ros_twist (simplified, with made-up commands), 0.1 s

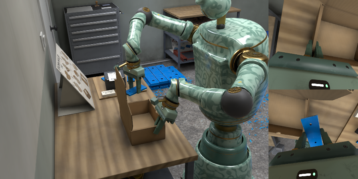R 491 -68 128, -1 0 -100, 41 -91 0, 47. L 473 195 55, 47 -1 -88, 0 -100 1, 9. Base. Camera 758 1082 736, -20 -87 -46, -97 25 -6

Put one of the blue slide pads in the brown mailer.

right_twist: {linear: {x: 0.031, y: 0.186, z: -0.010}, angular: {x: 0.03, y: 0.10, z: -0.75}}
right_gripper: {position: 0.037}
left_twist: {linear: {x: 0.000, y: 0.000, z: 0.000}, angular: {x: 0.00, y: 0.00, z: 0.00}}
left_gripper: {position: 0.000}
cmd_vel: {linear: {x: 0.000, y: 0.000}, angular: {z: 0.00}}
